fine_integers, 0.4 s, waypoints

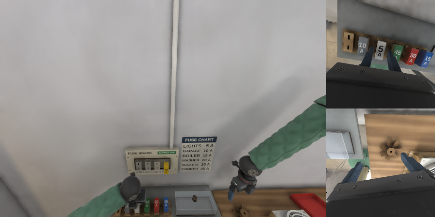R 413 -527 1024, 0 0 -100, 0 -100 0, 110. L 553 8 975, 26 -7 -96, -24 -97 0, 38. Camera 151 -29 1667, 90 -25 -35, -27 -96 0
41308,-52683,102432,-31381,-1,13,11000,55324,818,97496,30541,-3776,4146,3799

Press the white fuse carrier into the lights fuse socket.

41325,-52682,102429,-31395,0,-4,11000,55424,874,94019,30753,-3789,3284,3799
